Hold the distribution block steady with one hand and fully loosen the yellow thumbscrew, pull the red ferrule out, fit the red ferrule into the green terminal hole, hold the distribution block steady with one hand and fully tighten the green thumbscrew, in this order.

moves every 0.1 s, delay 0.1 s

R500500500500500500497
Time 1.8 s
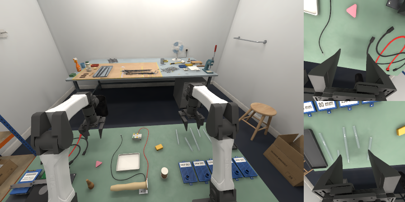C534 R560635374500600501400500492075 L413641361501600499400501492075

R497499500502497500500 L502501501500503500500
R493497500505493499492 L506502504500507499492
R485497500510487499500 L512502507501514499500
R476497500515479499489 L520503510501522498491
R468499501520472498500 L527503511502530497500
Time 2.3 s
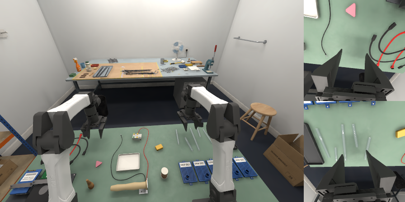C534 R556635374500600509402501480054 L416641362501600500400501504058

R463500502523467498489 L530504513502535497492
R460502502525464498500 L531504513502538497500
R459502503525463497489 L532504513501539497492
R459503503525463497500 L533503512501539497500
R459503503526463498489 L533503512501539497492
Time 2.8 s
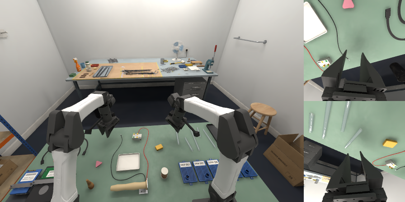C534 R536636375487590542429521433031 L430642368506600501421505561042

R459503502525463498500 L533504512501539497500
R458502502525463498489 L533505512501539496491
R457503502525463499500 L534506512501539496500
R457505501525463499492 L533506511501538497494
R456508501524462498500 L533507511501539497500
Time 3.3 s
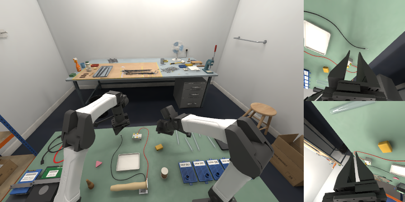C534 R518638376460571558473552419008 L444643373511599499469505595025

R457512501523463497500 L532507511501539497500
R458515502523463497500 L532508511501539497500
R460516502522464497500 L533508511501538497500
R462514502522465497500 L532508510501537497500
R463509503521467498500 L529508509501535497500
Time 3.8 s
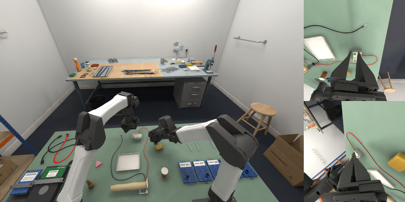C534 R495643378425549545524583450000 L461646380514599494540500591019

R468508503518472499500 L525508508501531498500
R473506504515478499500 L520508507501525500500
R481505504511484499500 L515507504501518501500
R487504504508489500500 L508507498499512502500
R493503503504493500500 L503505495498507503500
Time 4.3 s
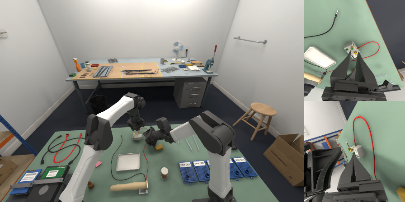C534 R482646379412541524539591487000 L471648385513599494575494566019

hold
L499504495
hold
hold
R502500500500500500500 L500504493497501502500
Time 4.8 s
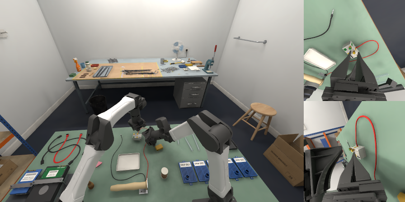C534 R481646379411540522539592491000 L473648386513599495577493563019

R505496498501500500500 L504503494497501501500
R508495495 L506503492
R511496493 L506503489496501503500
R511497494 L503504486
R508497496 L500503484495501504500
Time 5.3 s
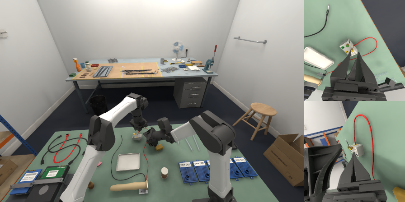C534 R483646377411540522539592491000 L476648386514599496578492563019

R505496498501500501500 L496503484
hold
hold
R501495499
hold
R497499498500500502500 L498495493499500501500
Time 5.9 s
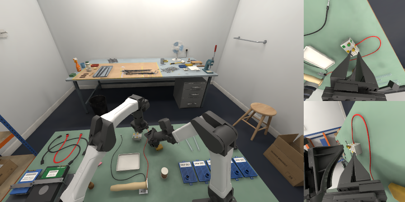C534 R485646376411541522540591491000 L477650384512599493578495562019

R491504496499501503500 L500494496500501500500
R486508495499502504500 L501494498500501499500
R483512493499502506500 L501494498500502498500
R486514493498502505500 L501495498
R493514496498502503500 L499497498499502498500
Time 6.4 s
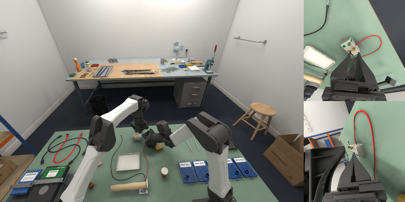C534 R480647375409535524533594490000 L477650384513599493579494561019

R500517495497502500500 L498502498498502498500
R506526491493501496500 L498508498497502498500
R510537487489501492500 L497511498497501499500
R513549484485502489500 L498509499497501499500
R518560480481502486500 L499508500
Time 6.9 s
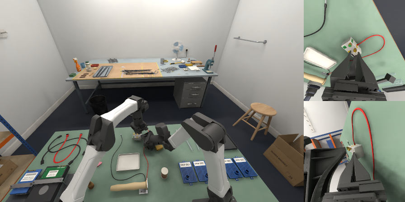C534 R478650374409531526529595489000 L476653383514598489580495559019

R522571476477503483500
R524575475476503482500 L500507500
R524575475
L499507500498501500500
hold
hold
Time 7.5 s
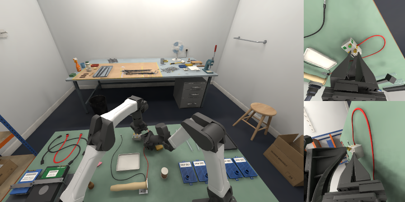C534 R478650374409531526529595488000 L476653383515598488581495558019

L501503501
L502502501501500499500
L503502501502499498500
L501503499
L500500500501499499497
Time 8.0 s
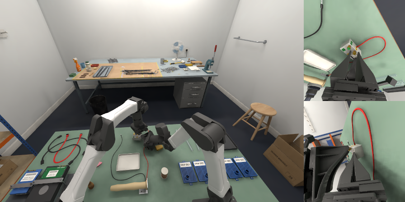C534 R478650374409531526529595488000 L477655383515598489581494558019

hold
L502494501502500498500
L502494501502500498497
hold
L501495500501500499497
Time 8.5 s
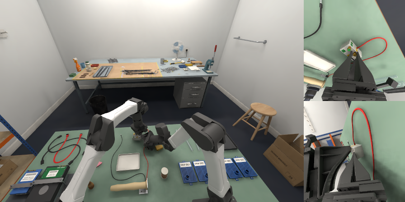C534 R478650374408531525529595488000 L476656383515598489581494559013

hold
L500495500501500499497
hold
hold
L501495499501498499500
L502495499500489499500
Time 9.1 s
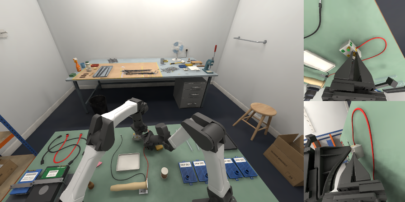C534 R478650374408531525529595489000 L477656383516598489581494559009

L502495499499477498500
L502495499498462498500
L502495499498450497500
L500494500498443497500
L498495501498441497500
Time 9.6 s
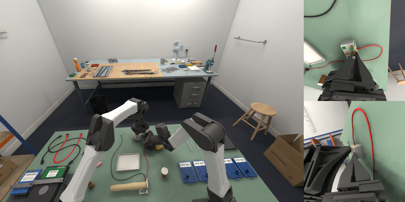C534 R478650374408531525529595489000 L477656383520598494553494585009

L499495500497441497500
L500495500497442496500
L501494500498442496500
L501495500498442496500
L502496501498442496500
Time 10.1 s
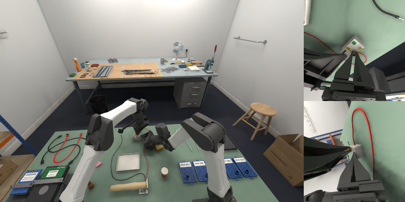C534 R478650374408531525529595489000 L476656383519597513447499585009

L502497501498442497500
L502497501498442497500
L502498502498442497500
L503499502497442497500
L503501503498444497500
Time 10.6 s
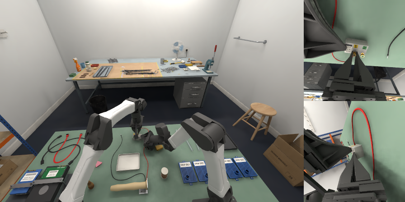C534 R478650374408531525529595489000 L475656383506598520401504511009

L503502503498453498500
L502503504499463499500
L502503504499474499500
L502503504500483499510
L502503504501491499500
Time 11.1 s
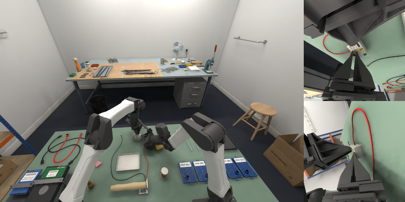C534 R478650374408531525529595489000 L475656382493599515423504436009

hold
hold
L502503505501500499500
L503499504501505499500
L504495503502513499500
L504494503502526500500
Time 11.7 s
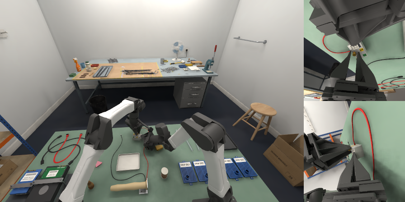C534 R478650374408531525529595489000 L476656382492599514428504430019

L505495502503538500500
L506494502504548500500
L505494501504554500500
L504494500504557500500
L503494501505558500500
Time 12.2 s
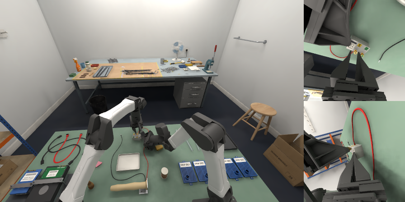C534 R478650374408531525529595489000 L477654382503598519401505489019

L502494500505557501500
L502494499504557501500
L502493499504557500500
L503493501505558500500
L503495501505557500500
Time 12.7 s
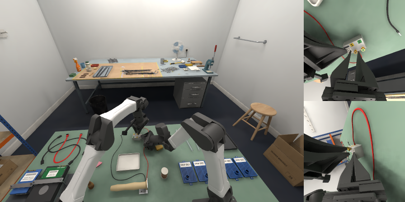C534 R478650374408531525529595489000 L477654382518597513437502578019

L502497499504558501500
L502499497503558501500
L501501497502558502500
L500501498502557502500
L500500499502554502500
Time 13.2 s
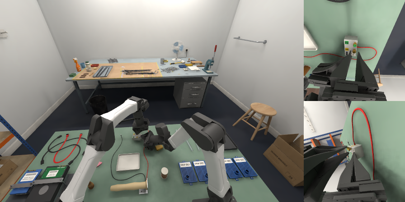C534 R478650374408531525529595489000 L477654383522598498531495595019

L501502500502542501500
L500503501501528501500
L500504500500514501500
L499503499499505501500
hold
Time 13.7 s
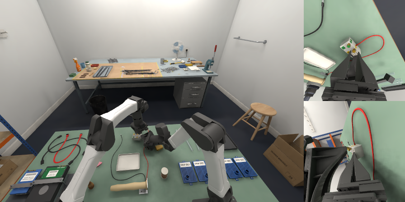C534 R478650374408531525529595489000 L477653383516598489581494559019

hold
L499502501501499501500
L499502501501498500500
L497503500501498500500
L499501499501500500497
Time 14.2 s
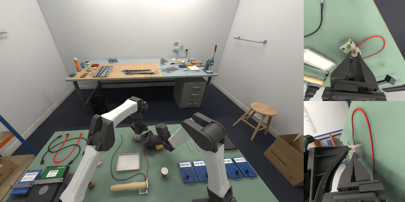C534 R478650374408531525529595489000 L477655383515598489580494559019

L499496501502500500496
L500493502
L500493502502499499497
hold
L500493501502500499497
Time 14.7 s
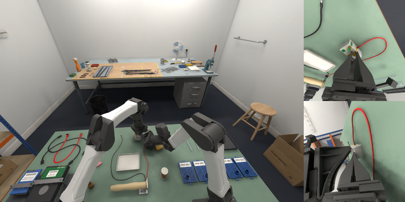C534 R478650374408531525529595489000 L476656383515598489580494559012

hold
hold
L500494500501498500500
L502494500500489499500
L502493500500477498500
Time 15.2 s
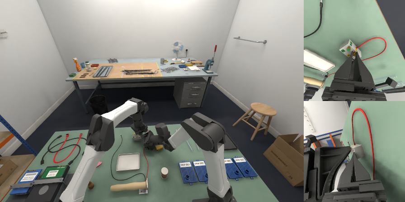C534 R478650374408531525529595489000 L477656383515598489579494561009

L502493500499463497500
L501494500498452497500
L499494500498446497500
L498494500498444497500
L499494500498443497500
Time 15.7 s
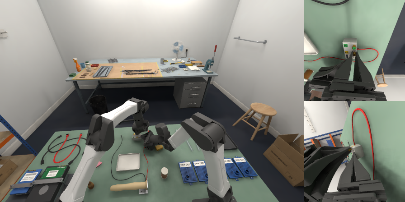C534 R478650374408531525529595489000 L476656383522598501517495598009

L499494500498444497500
L499494500498443497500
L500494501498443497500
L501494501498444497500
L501495501498444497500
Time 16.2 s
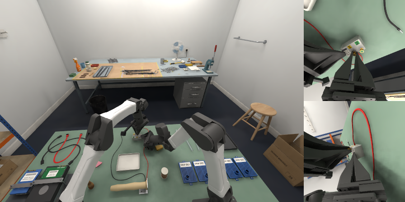C534 R478650374408531525529595489000 L475656383516597516428501569009

L501496501498445497500
L502497501498445497500
L502498502498445497500
L502499503498447497500
L502501503499455498500
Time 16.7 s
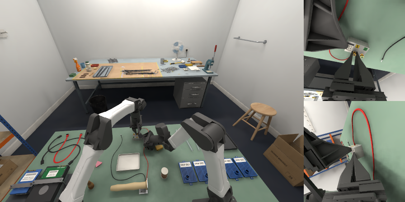C534 R478650374408531525529595489000 L475656383502598520401504490009

L502502504499463499500
L501503504499474499500
L502503504500484499510
L502502504501491499500
hold
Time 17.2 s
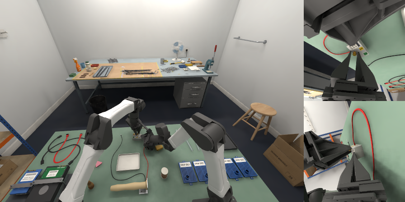C534 R478650374408531525529595489000 L475656382493599516421504439018

hold
L500502502500500500500
L500497502501501499500
L501490503502505497500
L500485504503518491500
L499481506504532485500
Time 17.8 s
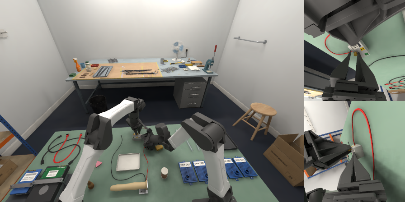C534 R478650374408531525529595489000 L476656383496599516420507440019

L497485510505539481500
L497492513505540481500
L498499512504536483500
L500506510503529487500
L502515504500517493500
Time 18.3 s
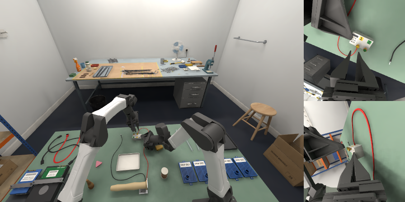C534 R478650374408531525529595489000 L475652387532594514406533494019

L504518499497507497500
L502514498
L502507499499500500500
hold
hold
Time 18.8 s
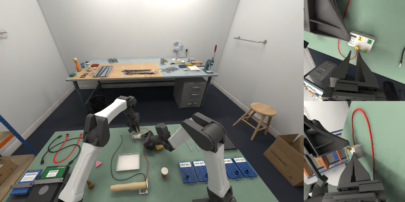C534 R478650374408531525529595489000 L476656388539591509408539509019

hold
hold
L494501500501500501497
L490501501
L495502498501500501500
L502501498
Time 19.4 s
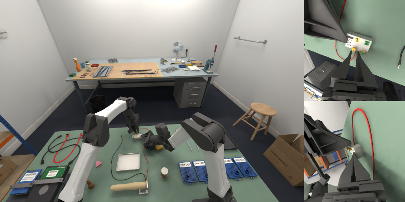C534 R478650374408531525529595489000 L475658388539592508408538508016

L503501499
L503500501
L503498501502500500497
L503496500
L503495500502500500494
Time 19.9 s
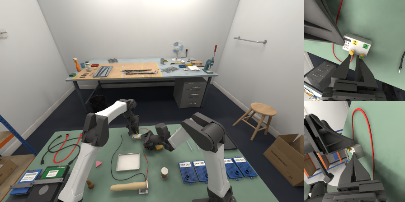C534 R478650374408531525529595489000 L475661387538592508408538508016

hold
L502496501502500500494
L501495501502500500496
L501495501502500500497
L501494500501500500497
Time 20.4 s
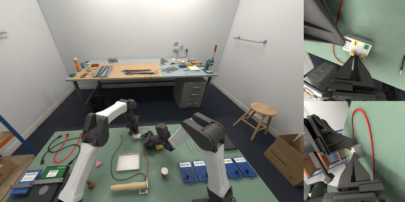C534 R478650374408531525529595489000 L476661387538592508408538508005

hold
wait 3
L499498503501500500504
L498502505500500500500
L499502508
L498502512
